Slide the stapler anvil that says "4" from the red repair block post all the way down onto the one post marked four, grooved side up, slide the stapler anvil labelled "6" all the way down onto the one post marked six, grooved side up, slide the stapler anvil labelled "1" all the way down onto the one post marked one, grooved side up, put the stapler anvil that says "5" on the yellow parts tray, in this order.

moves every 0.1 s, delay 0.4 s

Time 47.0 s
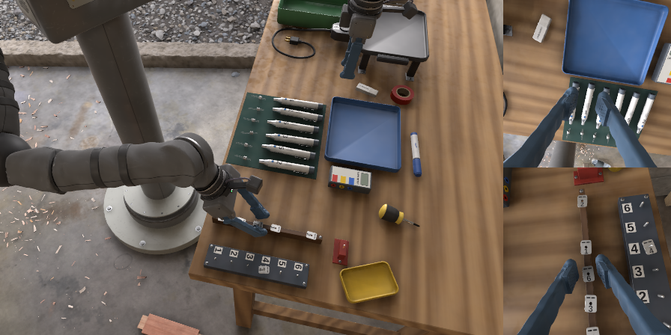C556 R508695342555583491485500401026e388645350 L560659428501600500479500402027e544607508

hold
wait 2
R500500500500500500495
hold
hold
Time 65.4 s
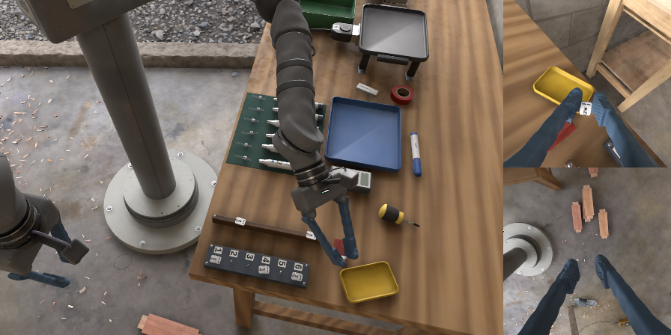C556 R423659304500600500479500402023e346602335 L553684315538553424412496453015e514626444

hold
hold
hold
L500506499
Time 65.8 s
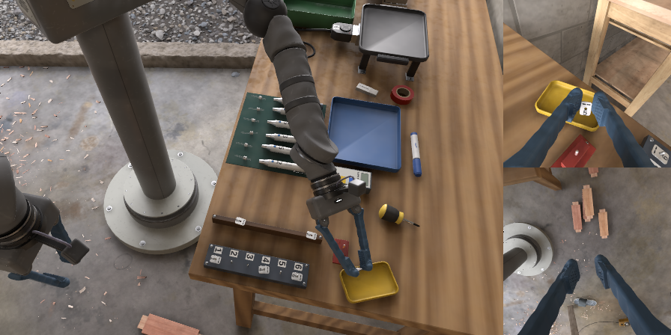C556 R423659304500600500479500402023e346602335 L557690314535546418408499460015e508632441

L500510499500500499500
L499513499
L500512499
L501509500
L500505499500499500510
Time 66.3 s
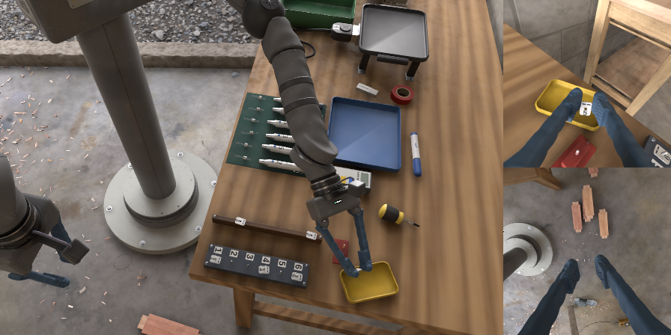C556 R423659304500600500479500402023e346602335 L557691314535546418408499460015e506632440

L500502500500499500506
hold
hold
hold
